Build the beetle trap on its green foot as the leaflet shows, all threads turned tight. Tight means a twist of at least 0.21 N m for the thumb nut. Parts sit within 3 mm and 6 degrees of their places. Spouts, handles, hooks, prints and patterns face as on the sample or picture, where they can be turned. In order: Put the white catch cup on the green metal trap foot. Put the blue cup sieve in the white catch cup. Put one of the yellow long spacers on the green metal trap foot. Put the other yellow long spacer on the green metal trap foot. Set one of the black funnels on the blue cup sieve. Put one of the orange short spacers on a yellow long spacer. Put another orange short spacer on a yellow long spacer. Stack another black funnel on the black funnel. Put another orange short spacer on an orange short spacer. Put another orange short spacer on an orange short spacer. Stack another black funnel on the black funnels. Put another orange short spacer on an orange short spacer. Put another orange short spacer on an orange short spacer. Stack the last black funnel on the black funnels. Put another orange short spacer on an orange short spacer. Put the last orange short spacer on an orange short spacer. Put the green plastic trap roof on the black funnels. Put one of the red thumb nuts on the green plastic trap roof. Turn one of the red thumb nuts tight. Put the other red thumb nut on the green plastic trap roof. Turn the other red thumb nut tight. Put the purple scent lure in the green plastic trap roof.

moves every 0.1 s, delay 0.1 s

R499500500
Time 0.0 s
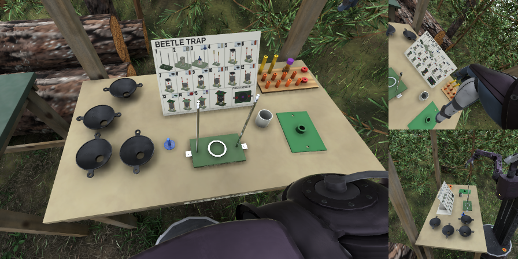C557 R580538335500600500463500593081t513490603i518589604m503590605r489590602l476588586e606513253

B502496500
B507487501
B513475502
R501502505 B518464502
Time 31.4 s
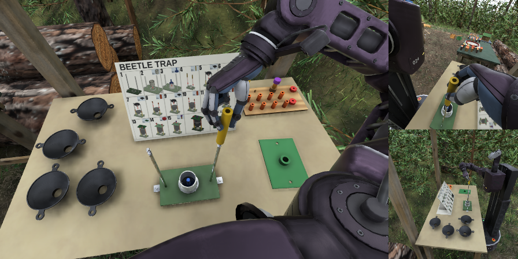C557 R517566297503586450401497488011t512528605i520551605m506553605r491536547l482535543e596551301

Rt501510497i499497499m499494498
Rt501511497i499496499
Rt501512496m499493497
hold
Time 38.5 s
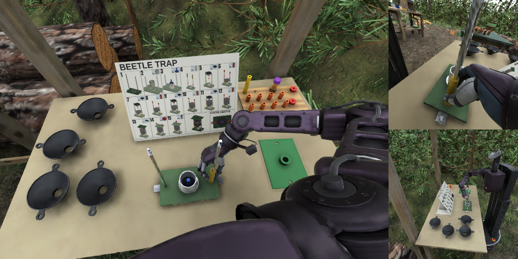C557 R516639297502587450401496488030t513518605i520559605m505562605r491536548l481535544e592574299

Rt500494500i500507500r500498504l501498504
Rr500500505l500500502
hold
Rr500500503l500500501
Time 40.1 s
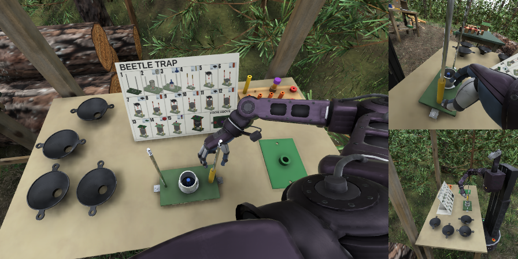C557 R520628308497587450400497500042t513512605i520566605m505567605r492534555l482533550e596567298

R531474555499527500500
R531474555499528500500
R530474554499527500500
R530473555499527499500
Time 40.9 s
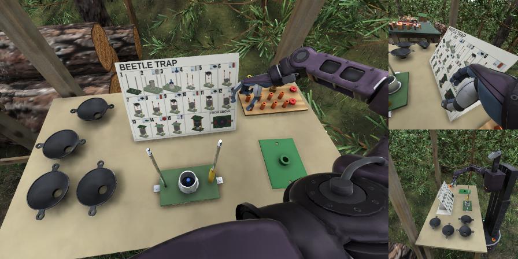C557 R544607353463585463427498568042t513512605i520566605m505567605r492534555l482533550e601557294

R529474554500527500500
R529476554499528501500e490498514
R529479554499529501500
R528492551500531500500
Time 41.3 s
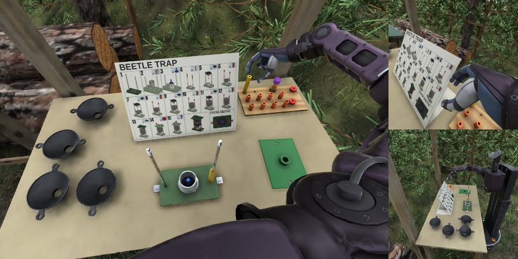C557 R556597375450584478458499591042t513512605i520566605m505567605r492534555l482533550e597556300

R525512547500534500500
R520535538500534500500
R514553527500533500500
R509561518500530500500
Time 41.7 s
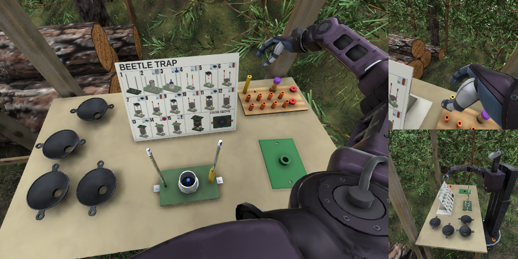C557 R566603393444583501502500600042t513512605i520566605m505567606r492534555l482533550e593561303

R505560513500526500500
R503550510500521500500
R501535507501514500500
R500520503501508500500
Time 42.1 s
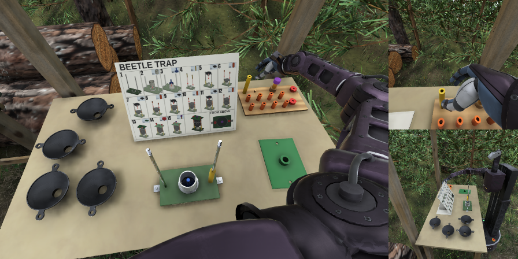C557 R569625400447583519535500594042t513512605i520566605m505567606r492534555l482533550e588568306

R499508500
R499502499500501499500
hold
hold
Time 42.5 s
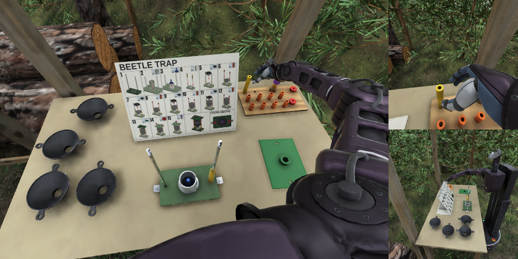C557 R569628400448583522539500592042t513512605i520566605m505567606r492534555l482533550e587569307

R495503499t500505500i500495500m501495500
R492509500e493502506
R488516502t500505500m500495500e488507508
R486518504500501500500t500505500i500496500m500494500e485512508
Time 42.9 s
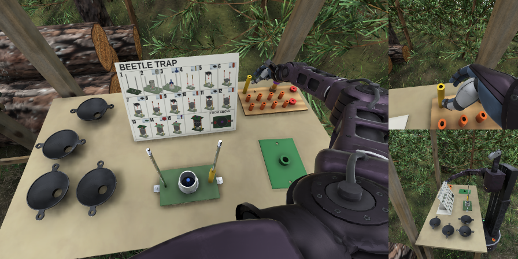C557 R567631401448583522539500592034t513516605i520562605m506563606r492534555l482533550e585570308

R487517504t500504500i500496500m500494500
R491513502t500504500i500496500m500494500
R494507500t500504500i500496500m500494500
Rt500505500i500496500m500494500
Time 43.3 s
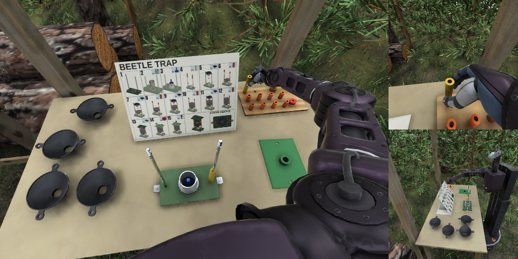C557 R563637402449583522540500592024t513520605i520558605m505556606r492534555l482533550e580574310

R499499499t500505500i500496501m500494500
Rt500505500i500496501m500494500
Rt500505500i500495500m500494500
Rt500500499i500493499m500499499
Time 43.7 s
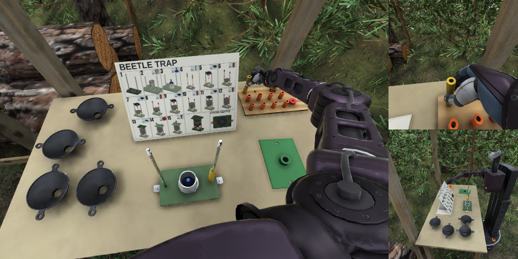C557 R563638403449583522540500592015t513524605i520553606m506550606r492534555l482533550e580574310

Ri500493499
R499498498i500494500
R499491498t500508499i499500500m500495499
R499481498500499500500t501514497i499499498m499493498r500500498l500500498
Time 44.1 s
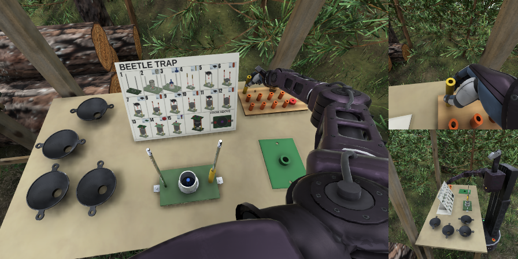C557 R563637403449583522540500592014t513522604i521548606m506550605r492534555l482533550e581573310

R499466498500498500500t501510499i499500499m500495499
R497453497500495500500t501509498i499497499m499495498r500500497
R495441494500488499500t500509498i499496499m500494497l501500498
R492434490500481499500t500510497i499495498m500493497r500500498
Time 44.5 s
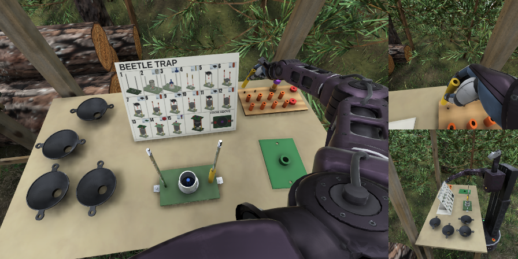C557 R563623402448583520535500594011t514526605i520550606m505549606r492534553l482533548e587564308

R490431488500476499500t500511497i499495498m500492497r500500498l501501498
R489430488500474500500t500513496i499495498r500500498l500500498e505477499
R489430488500474500500m499492496r500500498
R489430488500474499500r500500498l500500498
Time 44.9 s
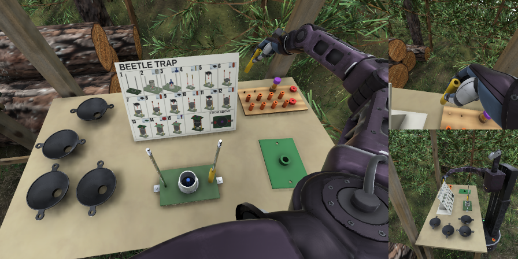C557 R559597398445584503505500600011t514526605i520549605m506549606r492534551l482533545e590555307

R486432485500473499500r500500498
R482436481500471499500
R473447470500470500500
R465460459500470500500r500501499l500501499e498485501
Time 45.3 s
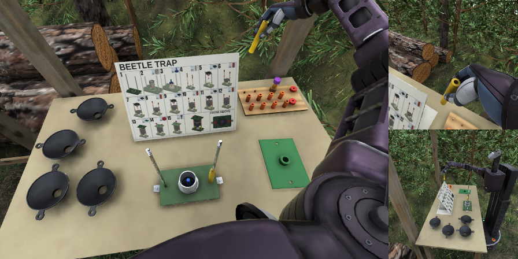C557 R554571391449585483468500595010t514526605i520549605m505548606r492534549l482533544e585548312

R459477450500471499500e509490492
R457490446500473499500
R455497445500474500500
R455500445500474500500t499512496r499501499l500501500
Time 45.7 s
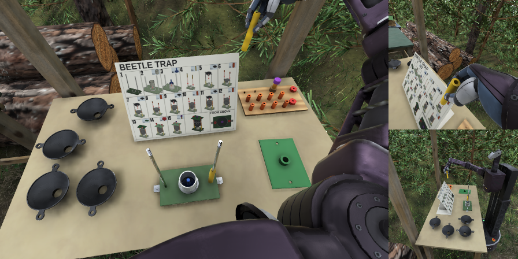C557 R538563371461586466435500576010t514526605i520549605m505548606r492535548l482534543e590546308

R455500444500474500500
R453500443500474500500
R453500444500475500500
R453500444499475500500
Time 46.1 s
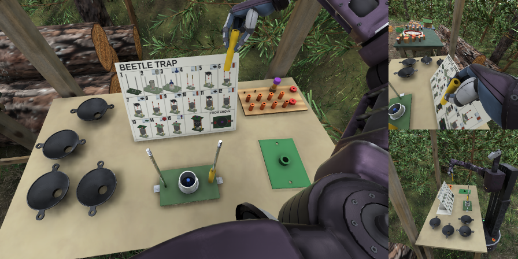C557 R522563349475586456413500549010t513526604i520549605m505548606r491535547l482535543e589548308

R454500444499475500500
R454500443500475501500
R454500444500475501500
R454500444500475501500
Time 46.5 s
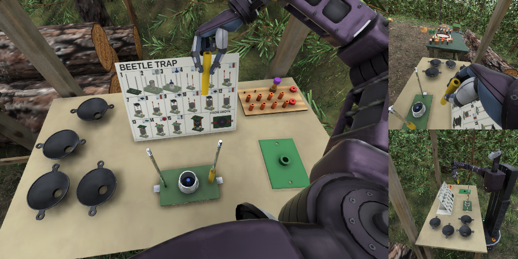C557 R505563327492587451401500517010t513526604i520549605m505548606r491535547l482535543e582549314

R453500443500475500500
R454500443500475500500
R456499445500476500500
R461499451500479501500
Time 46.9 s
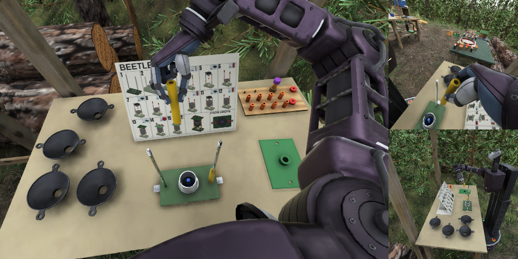C557 R487563305510587452402501482010t513526604i520549605m505548606r491535547l482535543e564550324

R471500463500485501500
R482500475500490500500
R492499488
R497499495
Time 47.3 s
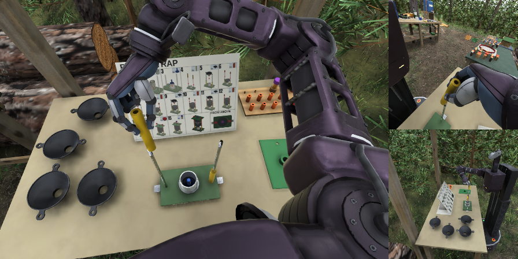C557 R478563292519587455407501463010t513526604i520549605m505548606r491535547l482535543e552550327

R499500499499500501500
R499500499t498512497m500491496r500501500
hold
R499499499501500500500
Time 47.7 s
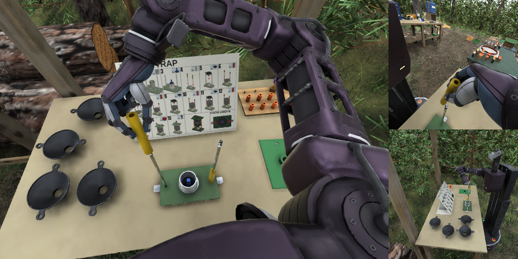C557 R477563292518587454407500463011t513525605i520549605m505548606r491536547l482535543e551550327

R499500499502500501500e504494500
R500500498504500502500e505492500
R500500498506500503500e507491499
R500500498507500504500t501513496i500497499
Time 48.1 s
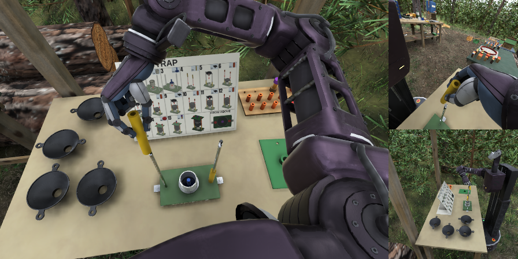C557 R478563292517589457407500463011t512525605i519548605m506548606r491536547l482535543e553547327

R500500498508500504500e508489498
R500500498507500504500e508489498
R499500498505500503500e508489498
R499500499
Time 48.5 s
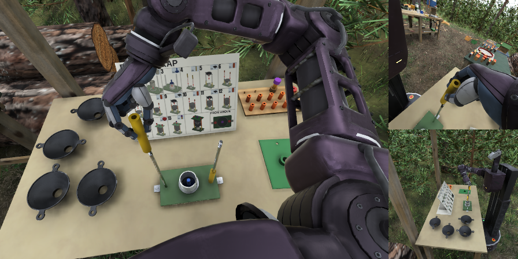C557 R477564292512593466407498463010t512525605i520548605m506549606r491536547l482535543e555544327

hold
hold
hold
hold
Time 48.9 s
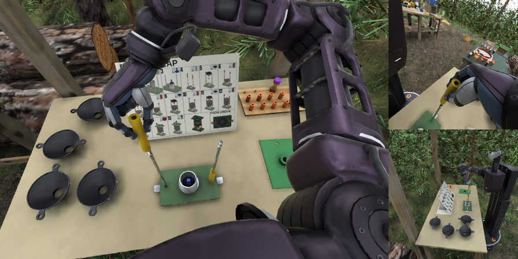C557 R477564292511594467407498463010t512525605i520549605m506549606r491536547l482535543e556543326

R499501498503500499500m499490495
R499504498504500498500
R499505498503500498500
R499506499
R500507499
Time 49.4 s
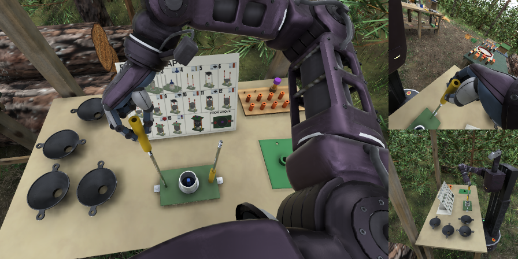C557 R477565292513595471407501463010t512525605i520548605m506549606r491536547l482535543e555542327

R500507499
R499504499
hold
hold
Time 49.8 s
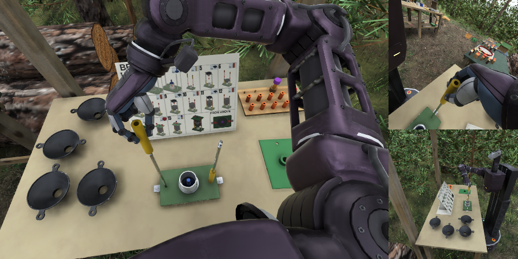C557 R477567292513595471407501463010t512525605i520548605m506549606r491536547l482535543e555543327

Rt501513496
hold
R500503499
R499510499
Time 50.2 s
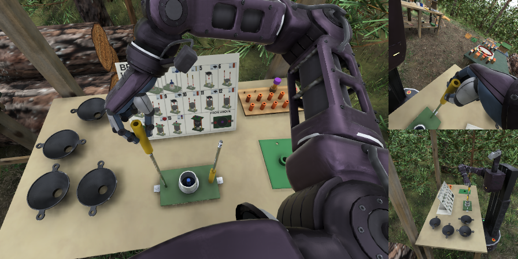C557 R477567292513595471407501463010t513526605i520549605m506548606r491536547l482535543e555544327

R499515499
R499515499
R500511499501500500500
hold
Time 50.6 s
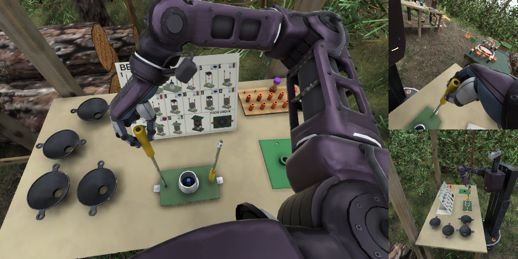C557 R477573292513595471407501463010t513526605i520549605m506548606r491536547l482535543e556547326

R499501499
hold
hold
R499500499498500499500
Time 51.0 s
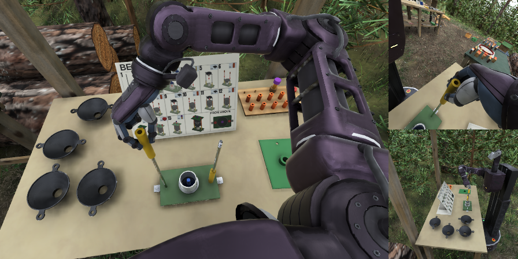C557 R477574292513595471407501463010t513526605i520549605m506548606r491536547l482535543e556547327

R499500500495500498500
R499500501491500496500
R499500501488500495500e497505501
R498500500489500495500
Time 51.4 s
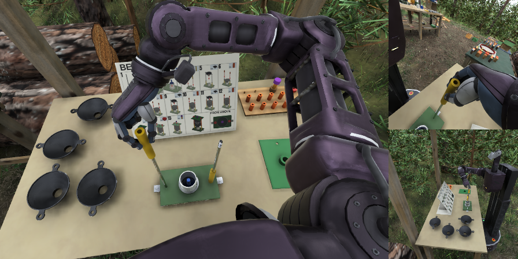C557 R477574292516592463407501462011t513525605i520549605m506548606r491536547l482535543e555549327

R499500499492500497500
R499500499496500498500
hold
hold
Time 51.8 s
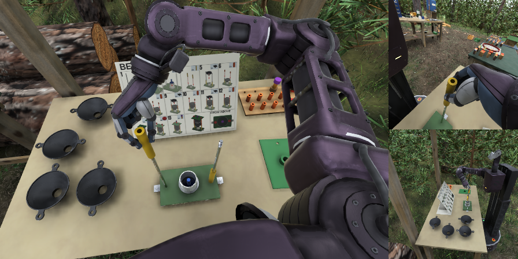C557 R477573292520587454407501462011t513525605i520549605m506548605r491536547l482535543e554549327

R500507498
R500516498
R500529499
R499540499
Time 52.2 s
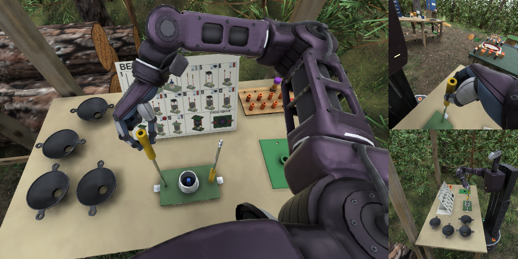C557 R477577292520587455407501462011t513525605i520549605m506548605r491536547l482535543e554553327

R499548499
R499551499e504523496
R500551499501501501500
R500551498
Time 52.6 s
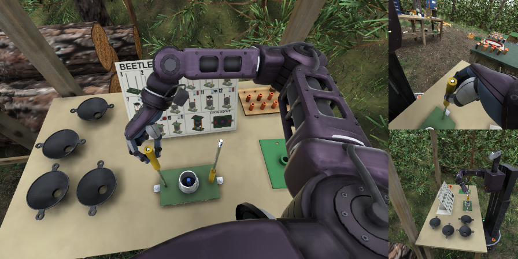C557 R477597292520587454407501462011t513525605i520549605m506548605r491536547l482535543e555563325

R500551499
R499551499
R499551499
R499550498501500500500
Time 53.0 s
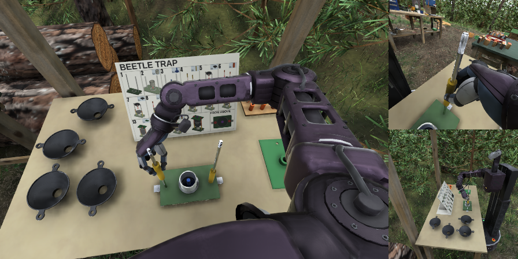C557 R477617292519587454407501463011t513525605i520549605m506548605r491536547l482535543e555574322

R499544499e496519493
R499536499e496514495
R499525499
R500517499
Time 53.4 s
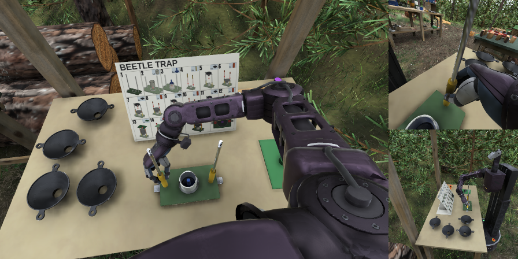C557 R477634292519587455407501463011t513525605i520549605m506548605r491536547l482535543e553581320

R500508499
hold
hold
hold
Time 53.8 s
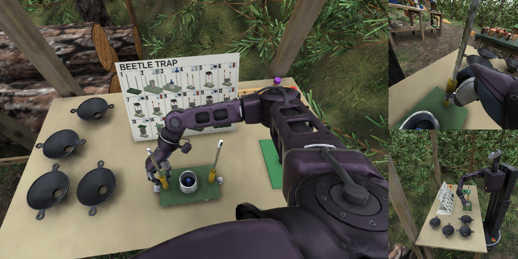C557 R477637292519587455407501463011t513525605i520549605m506548605r491536547l482535543e553582319

hold
Rt500510498i499498500m499493497
Rt500503499i500499500m500498499
Rt500499500i500501500m500501500
Rt500497500i500503500m500503500
Rt500495500i500505500m500505500
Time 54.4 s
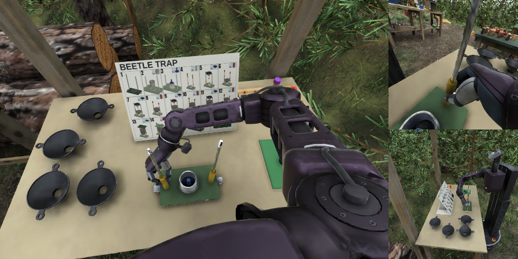C557 R477637292519587455407501463014t513523605i520550605m506549605r491536547l482535543e553582319

Rt500490500i500512500m500514500r500498502l500498502
Rt500494500i500510500m500512500r500499503l500499502
Rt500497500m500508500r500498506l501498505
Rm500502500l500500503
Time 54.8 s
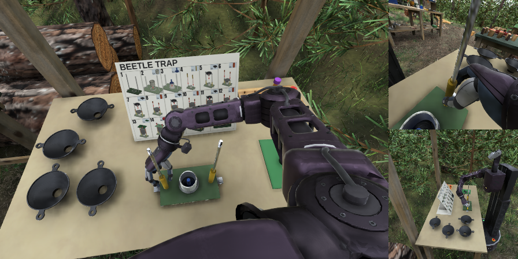C557 R477637292519587455407501463033t513516605i520560605m506561605r491535550l481534545e553582319

Rr500500503l500500502
Rt500501500r500500502l500500501
Rr500500502l500500501
hold
Rl500500501
R499499500
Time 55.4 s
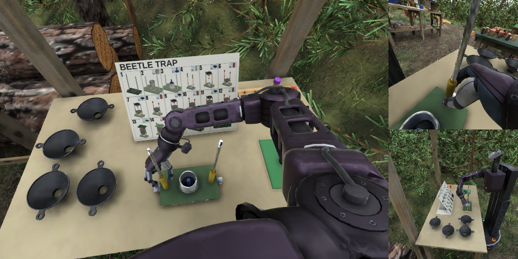C557 R477637292519587455407501463032t513517605i520562605m506562605r491534555l481533548e553582319

R498493503l501500501
R496487506501499500500
R493481508501495500500
R490479507502491500500
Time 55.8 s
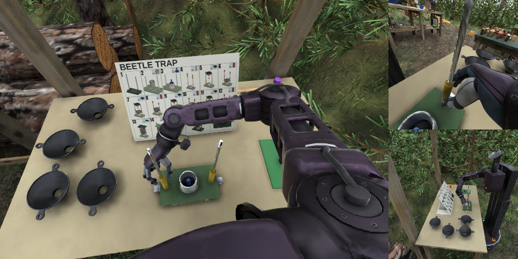C557 R476633294520588456408501461032t513517605i520562605m506562605r491534555l482533549e552580321

R486485503504483500500l500499501
R484491499507475500500
R482494495508468500500e451485508
R481495494509465500500e445474508
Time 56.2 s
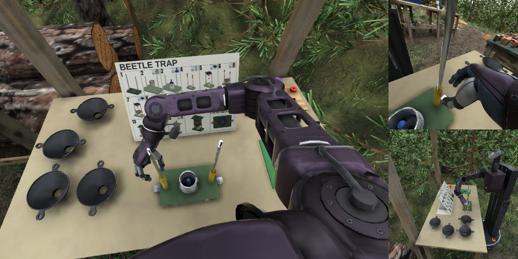C557 R471628295531591471425505435032t513517605i520562605m506562605r491534555l482532550e538576324

R481495494510464500500e441467505
R482495494510465500500e441464500
R482495494509465500500e443462494
R482495494509465501500e446464489
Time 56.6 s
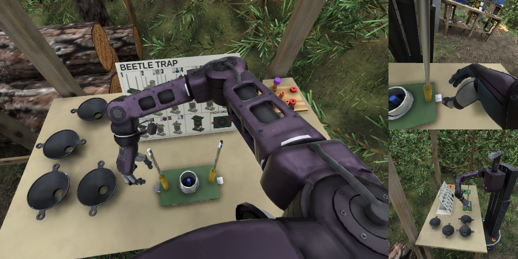C557 R464627294538593500464515408032t513517605i520562605m506562605r491534555l482532550e515562324

R482495494508464503500e456475486
R484495494506464506500
R484495494505464507500
R485495495505465508500
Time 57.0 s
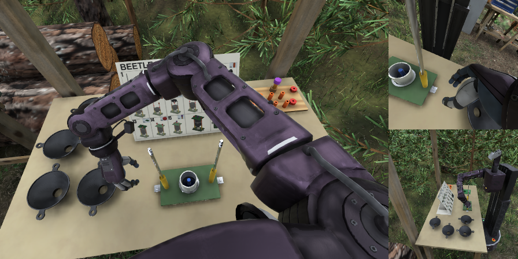C557 R457625293525594525511523403032t513517605i520562605m506562605r491534555l482532550e500555319

R485495495505464508500e481491489
R485496496504464508500e482488489
R487498496504464508500e486490491
R488500497503464508500e491494494
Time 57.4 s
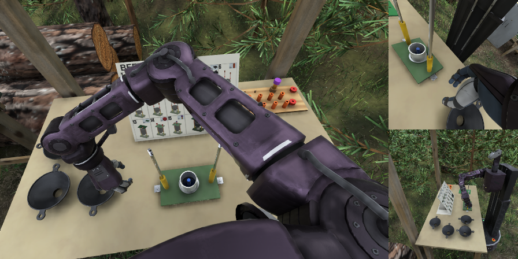C557 R450624292498593537553532421032t513517605i520562605m506562605r491534555l482532550e493552315

R491504498501464508500
R493507499499464508500
R495511500498465509500e507512504
R497514501497465508500e513518507
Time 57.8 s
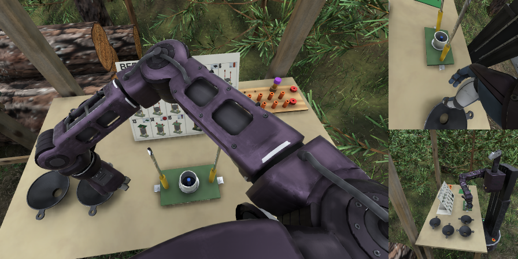C557 R446626292471591528580540455032t513517605i520562605m506562605r491534555l482532550e493553315

R498516501496465508500e514520507
R498516501496465508500e516522507
R497514501497468507500e516520506
R497512501497473506500e512515504
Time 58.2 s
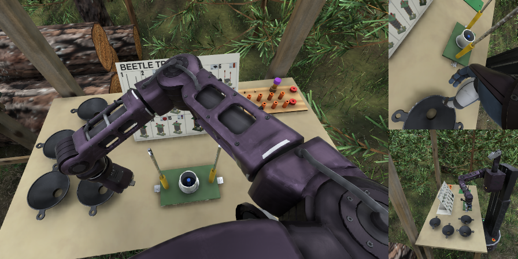C557 R444632292453588505588547493032t513517605i520562605m506562605r491534555l482532550e499562317

R498509500498480505500e509509503
R499506500499487503500
hold
R500501499500498500500
